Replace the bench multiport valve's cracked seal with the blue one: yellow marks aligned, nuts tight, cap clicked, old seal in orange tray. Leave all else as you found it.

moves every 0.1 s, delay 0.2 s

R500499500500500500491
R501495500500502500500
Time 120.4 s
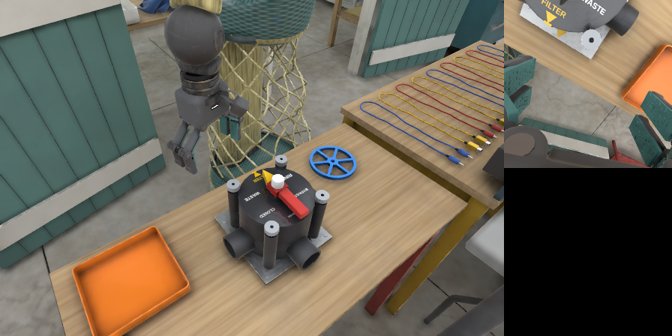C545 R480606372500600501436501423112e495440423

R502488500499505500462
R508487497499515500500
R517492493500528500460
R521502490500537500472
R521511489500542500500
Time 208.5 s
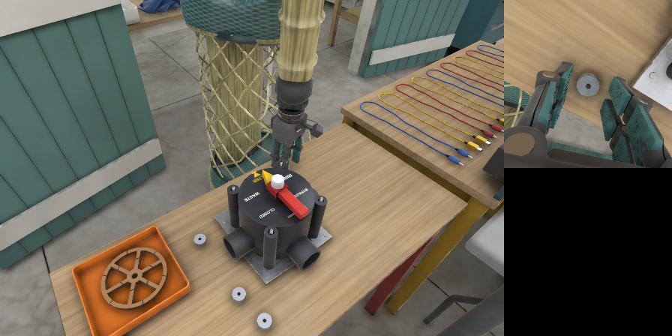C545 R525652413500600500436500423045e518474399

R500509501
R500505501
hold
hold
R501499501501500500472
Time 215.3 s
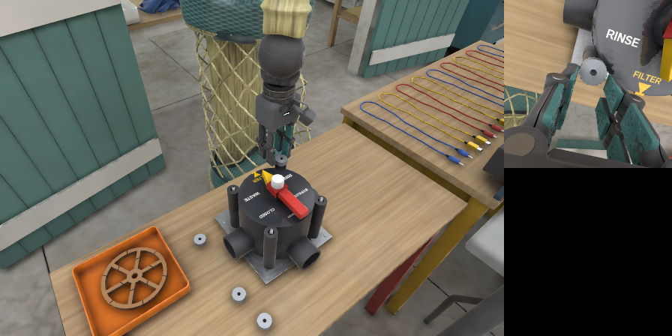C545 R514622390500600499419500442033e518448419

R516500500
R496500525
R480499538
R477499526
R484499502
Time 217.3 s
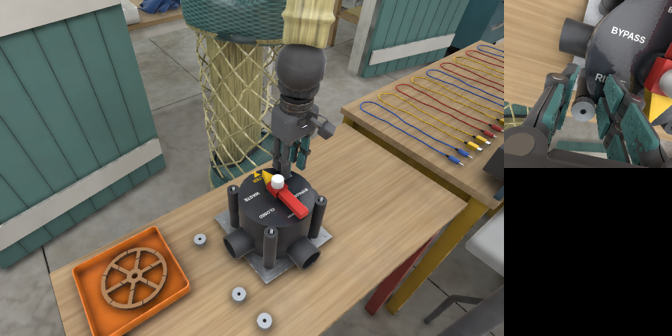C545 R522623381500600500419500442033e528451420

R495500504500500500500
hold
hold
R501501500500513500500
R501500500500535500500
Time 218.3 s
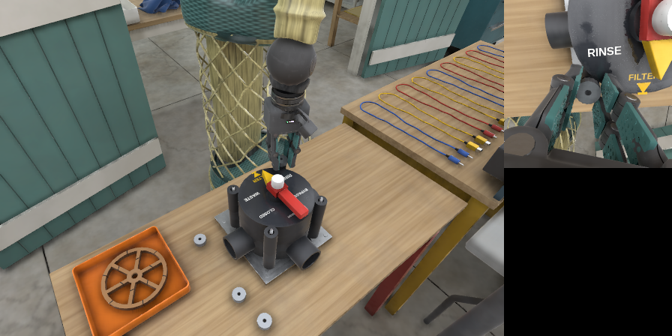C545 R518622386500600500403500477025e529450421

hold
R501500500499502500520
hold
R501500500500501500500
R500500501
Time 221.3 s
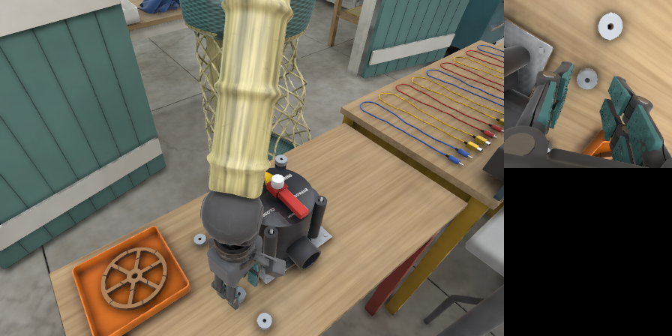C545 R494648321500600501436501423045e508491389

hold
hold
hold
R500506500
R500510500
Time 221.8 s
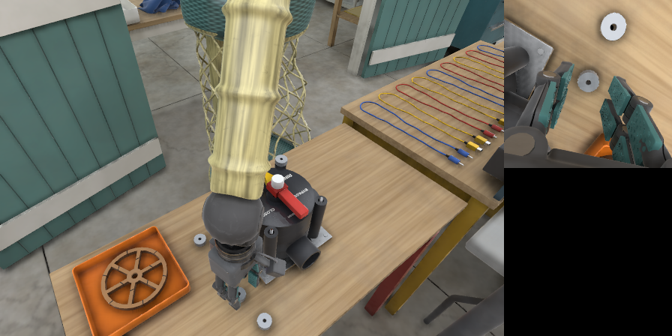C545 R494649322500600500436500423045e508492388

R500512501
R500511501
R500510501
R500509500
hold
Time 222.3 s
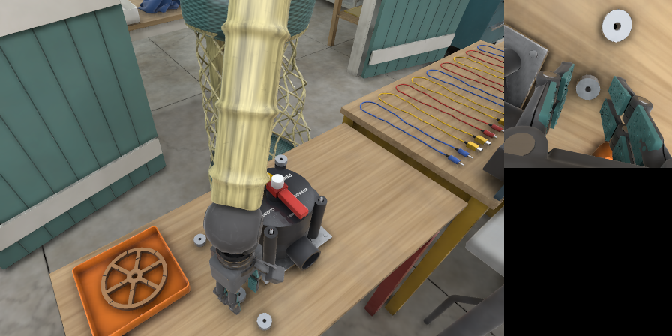C545 R494654322500600500436500423045e507496387

R501501501
R501499501499500500472
hold
hold
R500499501
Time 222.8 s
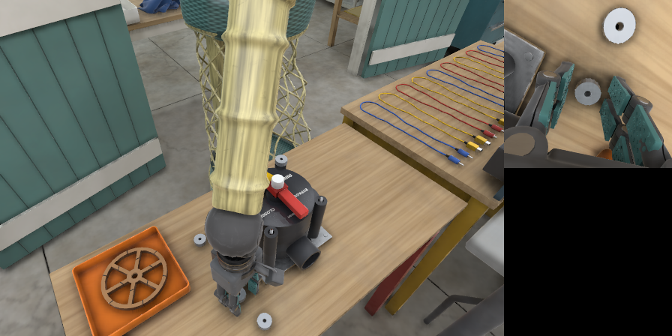C545 R494657321500600500436500423038e507498386

hold
hold
R500488501500498500500
R500475501500496500490
R502460502500492500500
R504449504500487501500
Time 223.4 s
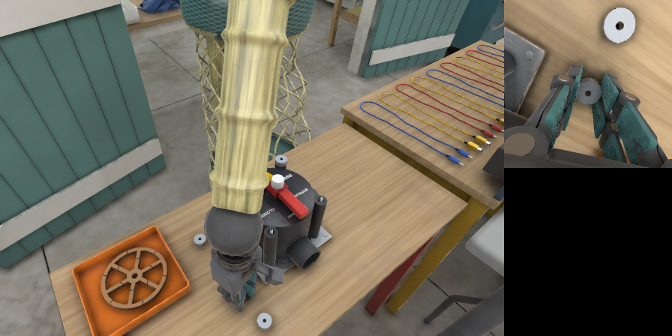C545 R494656322500600500437500422025e507496386

R506444508500484501500e501457520
R509445511501482501500e501457522
R515449517501481500500e500458523
R520454522501481500500
R525469528500483501500
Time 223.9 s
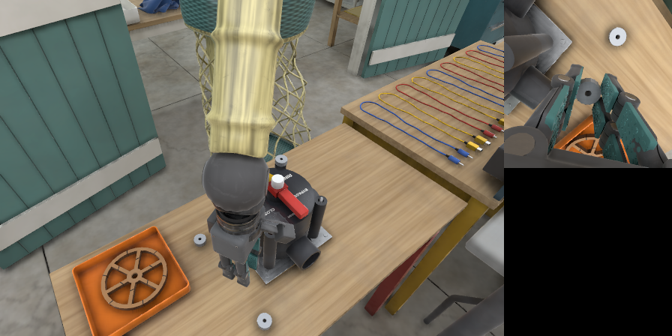C545 R496630324500600499458499409024e505475396

R527486530501486501500
R522502524501490500500
R514510514501494500500
R506509507
hold
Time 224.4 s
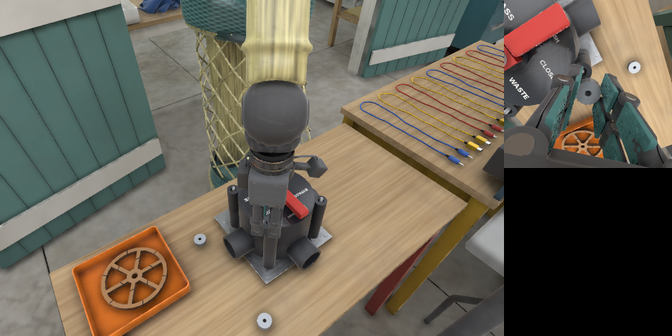C545 R509617338500600500485499401024e509460406

hold
hold
hold
R500502500
R500504500499500499500
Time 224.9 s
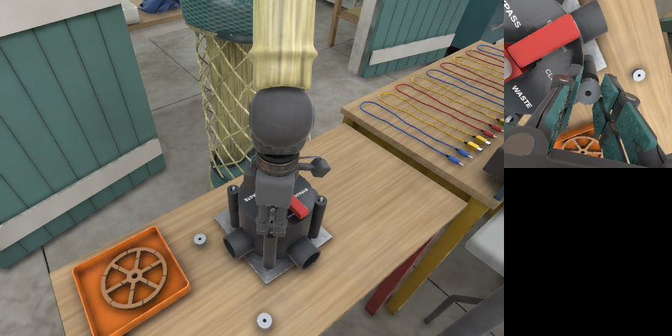C545 R510619339500600500487500401024e509461405

R501505500
R500505501
R500505501
R500504501500504500500
R500501500500523500500
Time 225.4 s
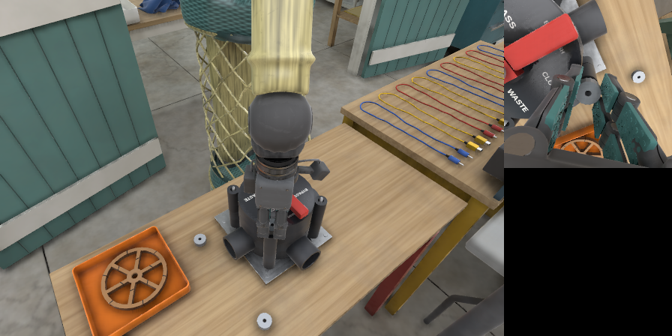C545 R510621339501600499487499401024e508462404

R500501500500543500500e533506504
R501501500500553500500
R501501500500551500500
R501501500500532500500
R500501500500512500500
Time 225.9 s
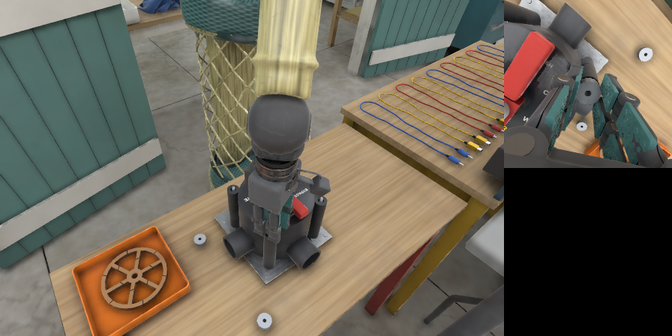C545 R510622339501600499447500415024e519464406

hold
hold
R500500500
hold
hold
hold
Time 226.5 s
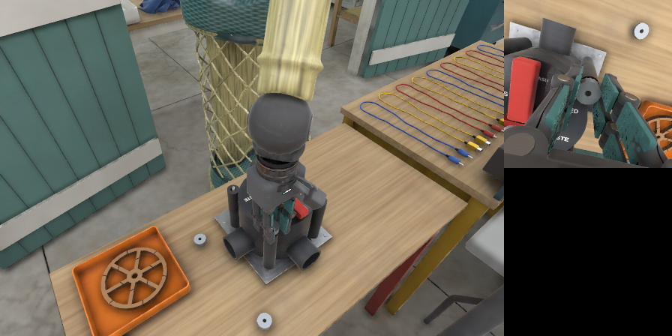C545 R510622339500600499419500442024e525465406

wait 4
R500500500500500500510
R500500500500500500508
hold
R500499501
R501498499
R504498488
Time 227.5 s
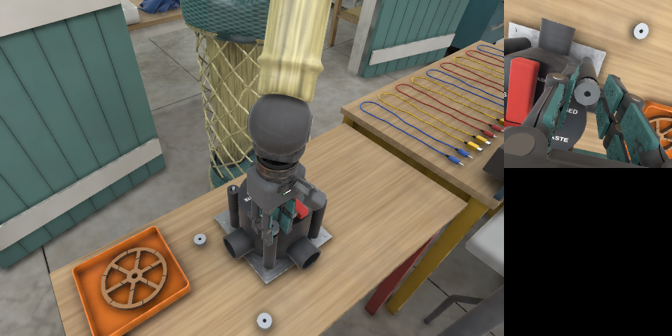C545 R510623339500600499419500442033e525466406

R507499480
R513500489
R511500506
R494499528
R479499538
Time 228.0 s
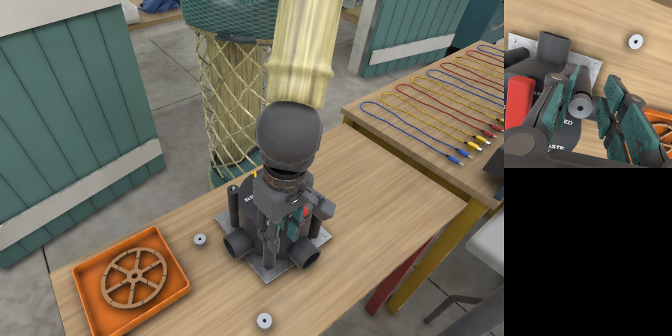C545 R513622334500600500419500442032e527468405

R477498524
R486498499
R506500474e510514493
R521501464
R523501478
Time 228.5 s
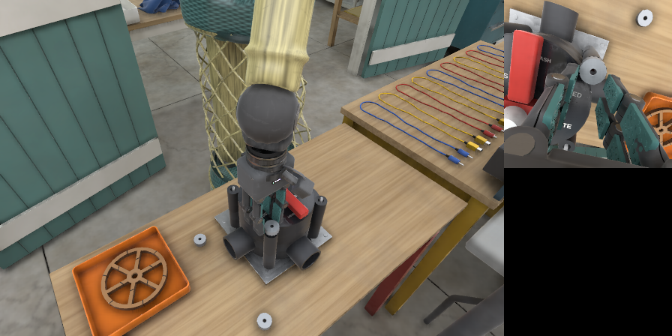C545 R506622343500600499419500441034e521463407

R513501503499501501500
R494500528
R480498537
R477498523
R487498499
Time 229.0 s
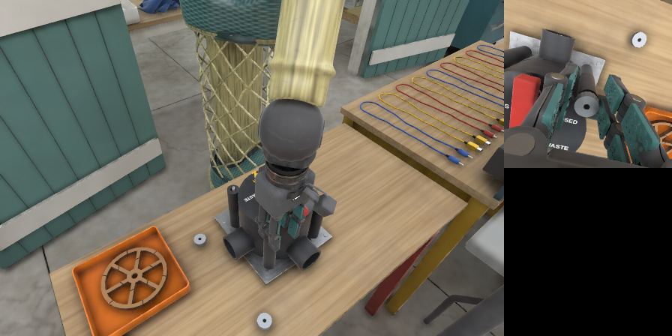C545 R512623338499600499419499442034e527466407

R507499474
R521500464e520520493
R523500478e522513499
R514500502e512500504
R494500527e495487507
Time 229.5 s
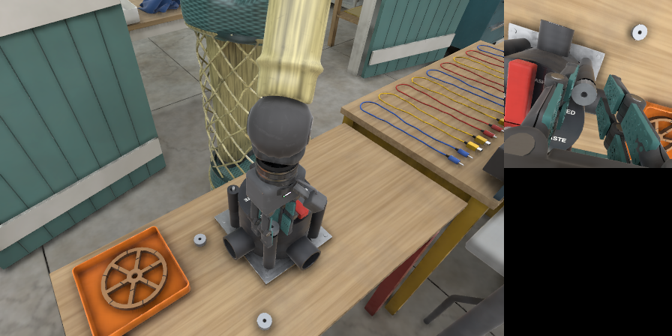C545 R510622338500600500419500442034e525467405

R479499538e482481507
R477498524e480489502
R487498499e489501496
R507499474e506513492
R521501463e518519492
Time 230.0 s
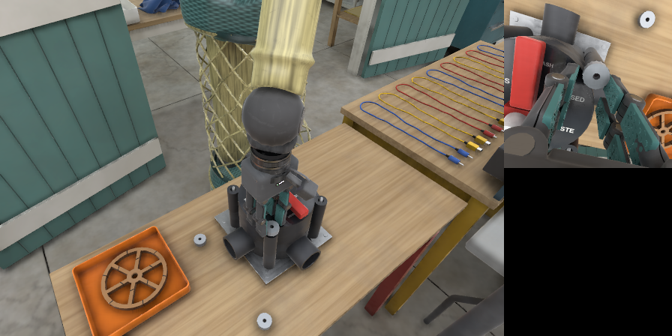C545 R507623344500600499419499442032e522463407

R523501478e520513498
R516500500e512500505
R495500526e496487508
R478499539e482481507
R473498529e480488501
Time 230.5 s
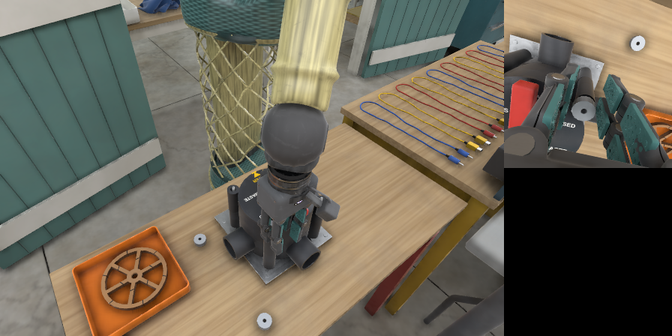C545 R514623335499600500419499442034e528468406

R482497506e489501495
R506497476e507514493
R521500463e520521493
R524502475e521513499
R517501496e513501504
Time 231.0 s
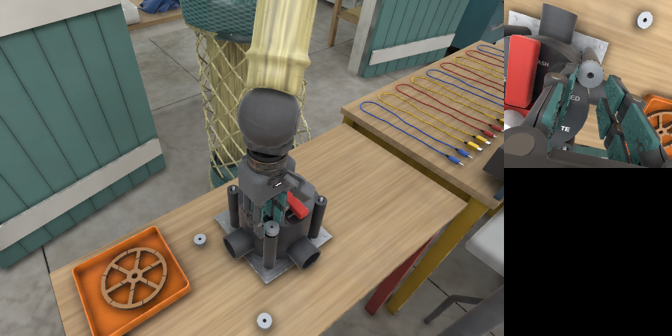C545 R508622341500600500419500441034e523465406

R499500513e499493504
R486497517499500500484e488490502
R487498513e489494500
R496499503e496498500
R500501501e500500500
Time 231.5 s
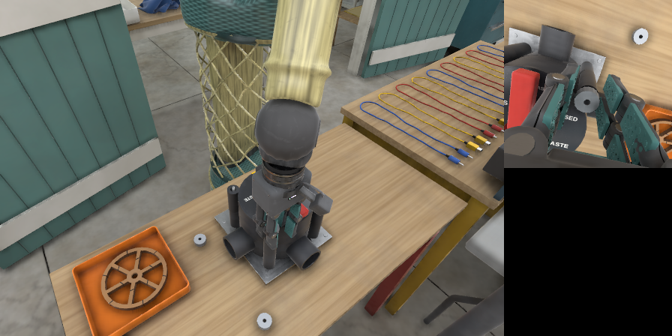C545 R511623338499600500419499442032e526466406

R500501501500501500500e500501500
R500501501500515499500e510504501
R500501501500536499500
R501501501500537500500
R501501500500520501500
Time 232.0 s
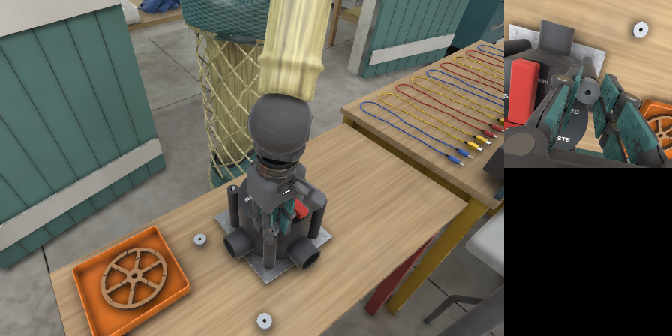C545 R510622339500600499415500448025e526466407

hold
R500501501500504500490
hold
hold
R500501501500507500500
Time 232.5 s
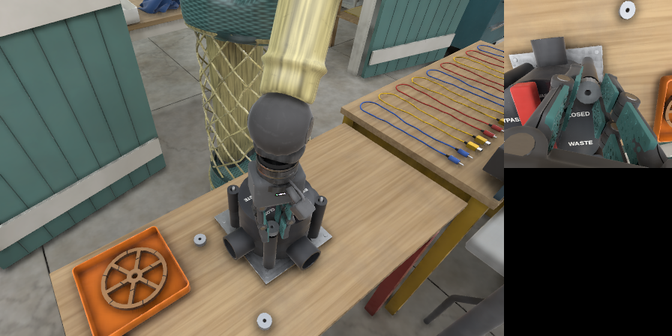C545 R510622339500600500402500478025e533468408

R500501501500515500500
R501501501500516500500
hold
hold
R500500501500502500520
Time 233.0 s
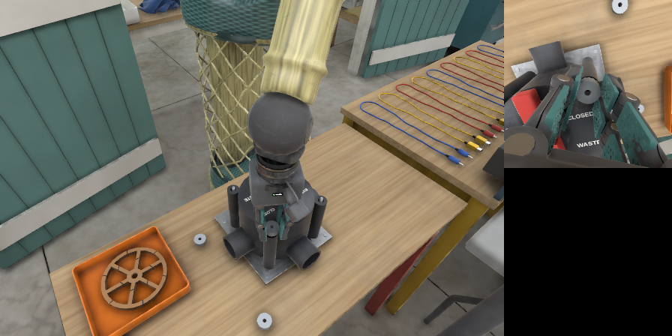C545 R510622339500600499400500493025e535469408

hold
hold
hold
hold
R501494500
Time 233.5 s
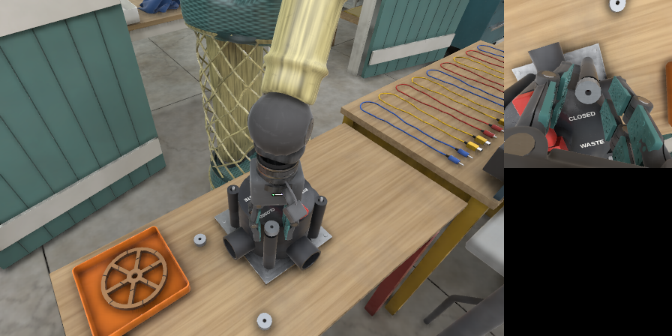C545 R510623339500600499400500496045e536469408

R501485500
R500475499500499500500
R499470497500498500500e505486513
R499476487500494500500e502494506
R497489474500489501500e494506493
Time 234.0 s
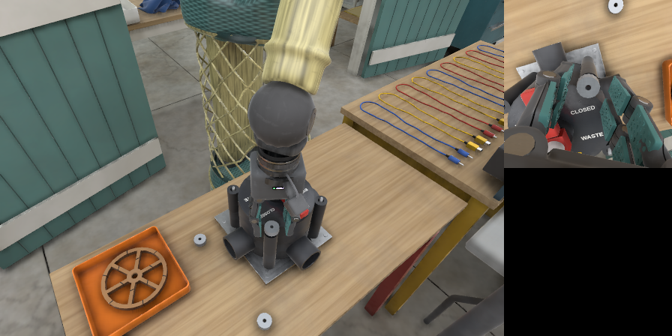C545 R510617339500600499400500496045e536466411

R496504465501486501500e487516482
R495515464501484500500e484522477
R496520468500482500500e483524477
R497523474499482500500e483525478
R498525478499482500500e484525479
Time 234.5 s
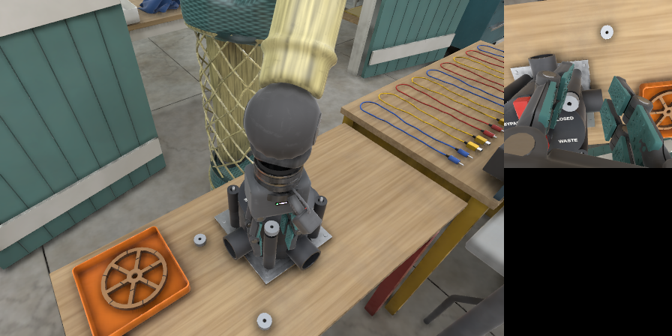C545 R509613327499600500402500478045e533470406

R498528480499482500500e484525480
R498532483499482500500e485526482
R498535486499483499500e484528483
R499537490499483499500
R499539493499483500500
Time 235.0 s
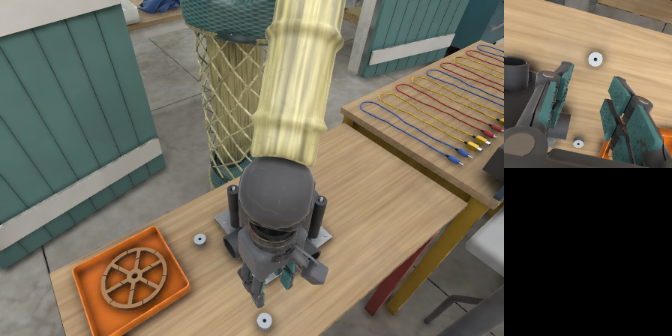C545 R507628313499600500417500444045e524484395

R500536496499486500500
R501528498499490500500
R501516500500495500500
R500505501500498500500
hold
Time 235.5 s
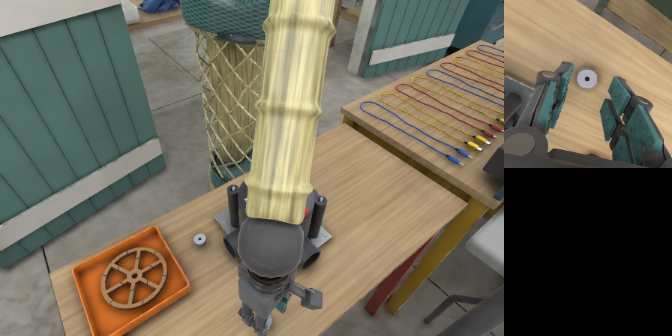C545 R506648308500600500435500424045e518499388

hold
hold
hold
R500505501
R501510502
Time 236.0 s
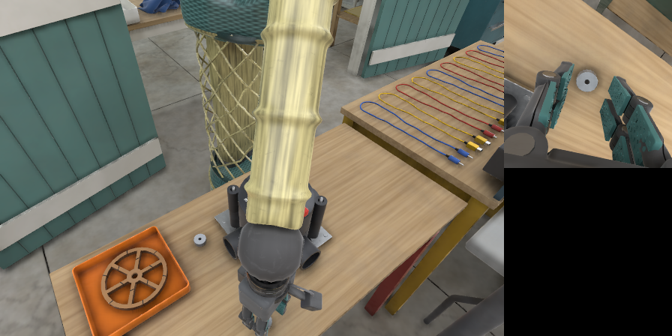C545 R506649308500600500436500423045e518501387

R501512502
R500511501
R500510501
R501508500
R501504500
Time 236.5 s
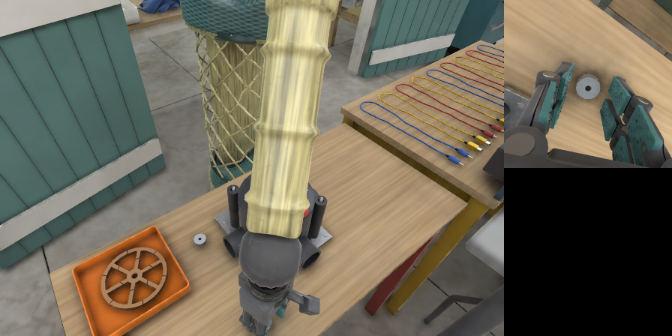C545 R506655309500600500436500423045e517504386

hold
hold
R500499501500500499472
R500499501
hold
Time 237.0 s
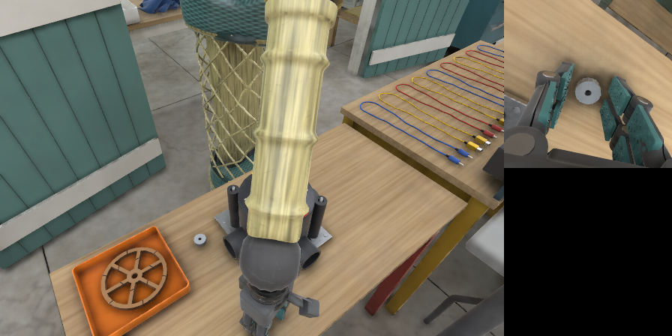C545 R507657309500600500436500423045e517506386

hold
hold
hold
R500490501500500500490
R501479501500499500500
R503465503500496501500e505473509
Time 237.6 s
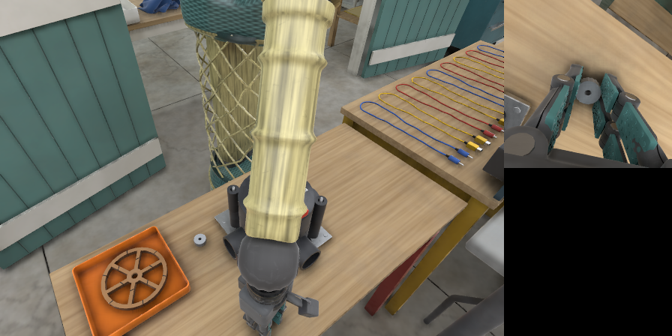C545 R506657309501600500436500423025e516506385

R504455508500493501500e506464513
R507450512500492500500e504457517
R510451517500491500500e503456519
R514454523500490501500
R516458527501489501500
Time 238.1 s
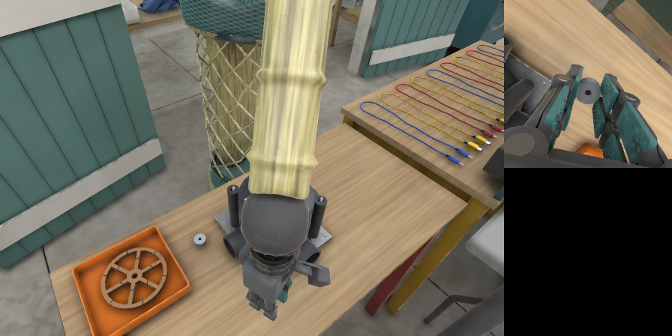C545 R509636312501600499445500417024e517490391

R519464531501489500500
R522469535501489500500
R524474539501488500500
R526478541501488500500
R526483542500489500500e514473526
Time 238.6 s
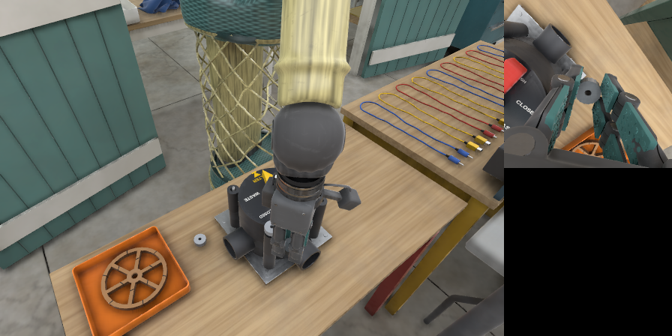C545 R518616328501600499463500407024e520467404

R526489544501490501500e516477525
R527495543501491501500e513482521
R526501541501492500500e512487517
R519510531500494499500
R512517520500496500500
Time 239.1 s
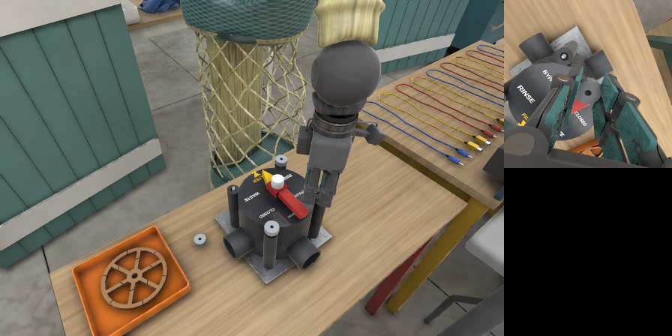C545 R531610349500600500480500402024e526453417

R505521509501498500500
R503519503
R500512500
hold
hold
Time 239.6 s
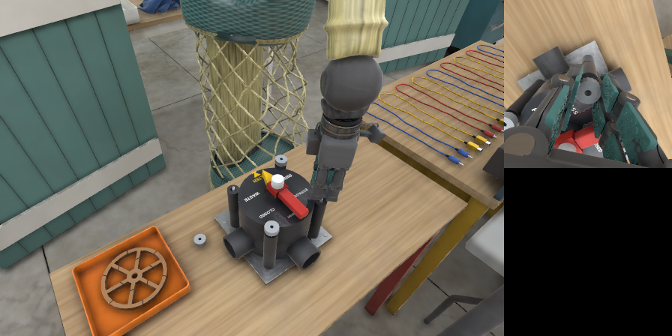C545 R537618359500600500487500401024e529455417

hold
R501501501
R501504501
R500505501
R500505500
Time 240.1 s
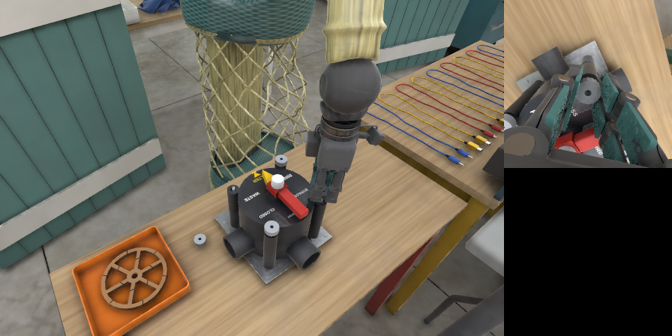C545 R537620359500600500486500401024e529456416

R500505500
R500504500500504500500
R501502501500523500500
R500501501499543500500e530505510
R501501501500553500500
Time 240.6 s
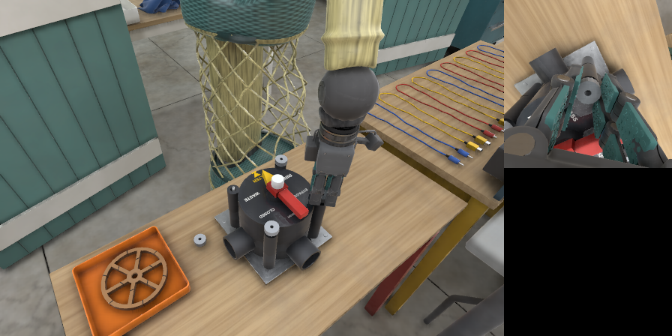C545 R537622359500600500480500402024e529458414

R501501501500551500500
R501501501500532500500
R500501501500512500500
hold
hold
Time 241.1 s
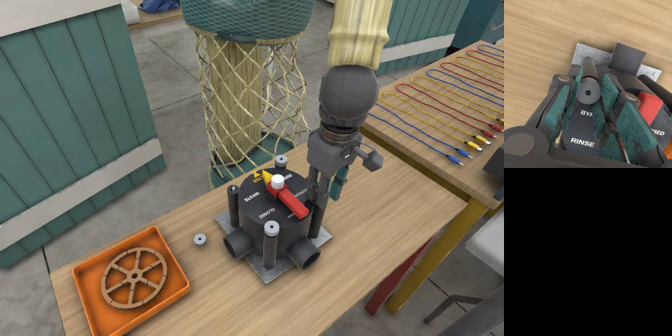C545 R537622359500600500420500441024e544460419

R501501501500500500510
R501501501500500500508
hold
hold
R501499494
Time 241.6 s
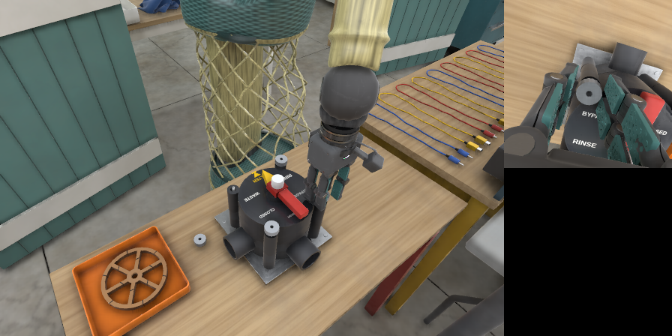C545 R537622359500600500418500442035e544461419

R504498482
R509498482
R514499496
R505499516e508495509
R487499535e494485509
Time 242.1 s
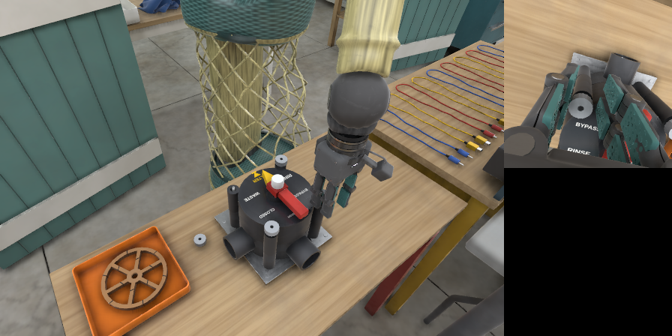C545 R540622353500600500418500442033e546463418

R477499535e482484503
R478498514e480492495
R494498488e494504493
R515500467e513516494
R523501468e521517498
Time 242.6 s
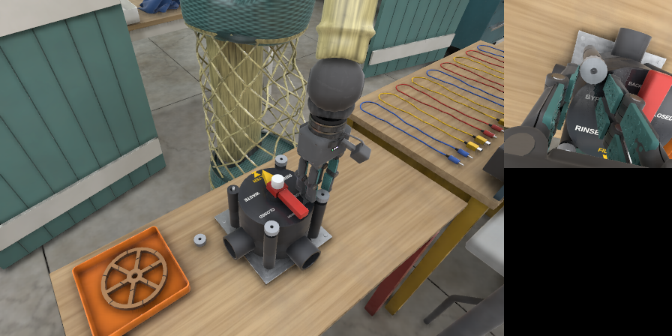C545 R533622363500600499419500442034e542458420

R522501488e518509504
R506501513e505496507
R486499535e489484507
R477499535e480483502
R478498514e481492495
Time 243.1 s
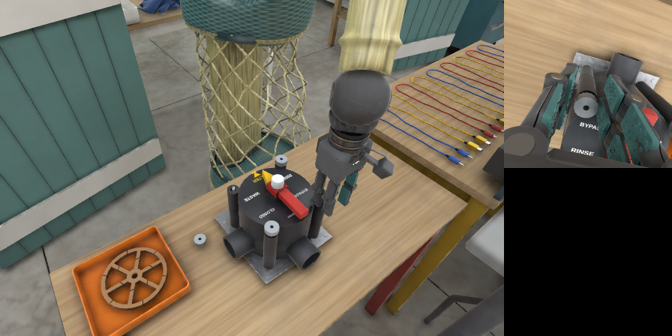C545 R539622357500600499419499442034e548463420

R494498489e495504494
R515500467e513516494
R524501467e521518498
R522501488e518509504
R506500514e505496507
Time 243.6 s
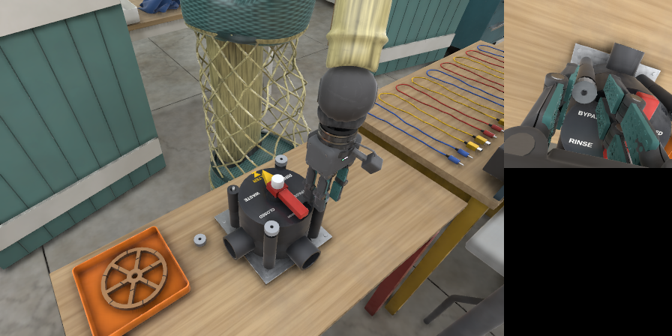C545 R538622356501600501419501442034e544461419

R487499535e489484507
R477499534e480483502
R479498514e482492496
R494498488e496503494
R514500467e513516494
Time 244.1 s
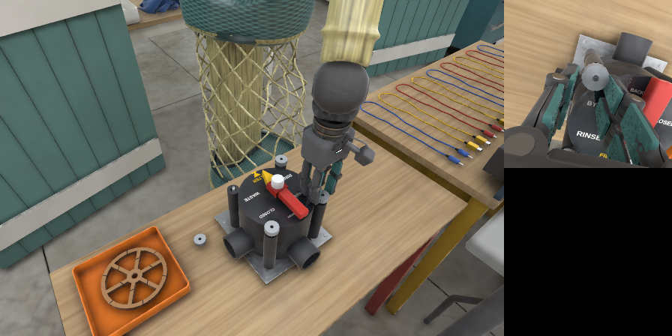C545 R535623363500600499418500442033e543459421

R523501468e520517498
R522501488e518509504
R507500513e505496507
R487499534e489484507
R476499536e480483502
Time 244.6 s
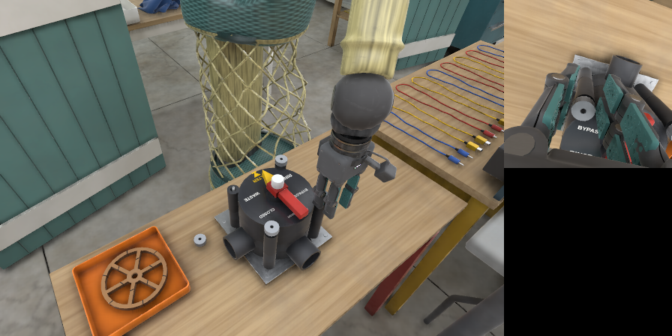C545 R541623354500600501418501442033e548464419

R477499517501501500500e481491495
R493498491e496504494
R514500467e514516495
R524500465e522517499
R523501485
